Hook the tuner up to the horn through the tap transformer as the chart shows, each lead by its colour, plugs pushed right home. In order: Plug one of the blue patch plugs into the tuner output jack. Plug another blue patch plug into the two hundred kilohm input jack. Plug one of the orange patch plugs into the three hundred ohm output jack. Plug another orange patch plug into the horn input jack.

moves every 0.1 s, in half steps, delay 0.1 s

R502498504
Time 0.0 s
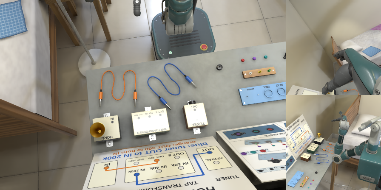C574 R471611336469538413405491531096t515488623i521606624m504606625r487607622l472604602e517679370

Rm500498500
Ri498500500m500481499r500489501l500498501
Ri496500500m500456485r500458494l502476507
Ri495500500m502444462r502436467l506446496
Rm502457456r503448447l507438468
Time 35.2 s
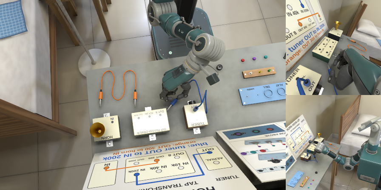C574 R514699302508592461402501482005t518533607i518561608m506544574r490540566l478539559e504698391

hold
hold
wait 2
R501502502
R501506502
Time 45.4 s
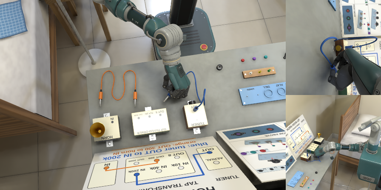C574 R511707309466584458576498435003t518533606i518558608m506544571r490540564l479539558e452680403

R471460485503536459500m500500497
R460460481502544451500m500500497r500500497l500500498
R452462476502546446500m500500497r500501497l500501498
R446466474502546442500
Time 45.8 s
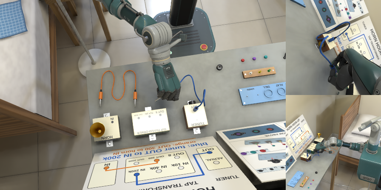C574 R504699306485593467551479416003t518533606i518558608m506544568r490540561l479540555e451681405

R444470473503548439500
R444474473504546441500
R443476471504544441500
R444478468503544439500
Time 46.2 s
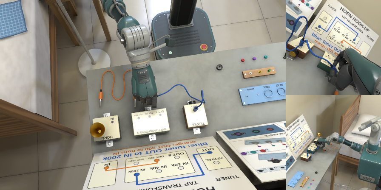C574 R493693300517594470507469405003t518533606i518558608m506544566r490541559l479540553e453684409

R442482469502544437500
R445484470502542437500
R447486471502538442500
R454488471502534446500m500501499r500501499l500501499
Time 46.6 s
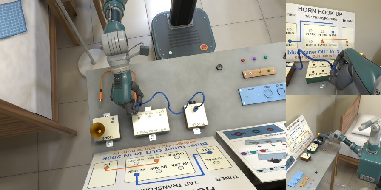C574 R482689292549579462464479409003t518533606i518558607m506544566r490541559l479540553e459690410

R462492474501528453500
R472496478500522462500m500500499
R484496483501516473500
R494498487502512481500
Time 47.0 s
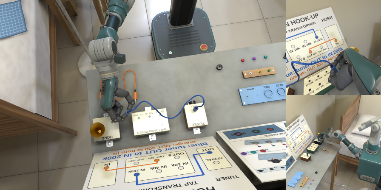C574 R474687286564560453444496417003t518533606i518558607m506545565r490542558l478541553e465693406

R499500494500506491500
R502498499499502498500
hold
hold
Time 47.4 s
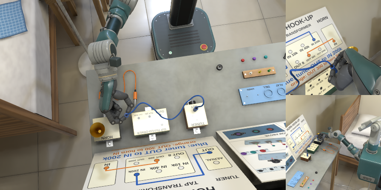C574 R474687285566557451440500420003t518533606i518558607m506544565r490542558l478541553e467694405

R501498502500500500500
hold
hold
hold
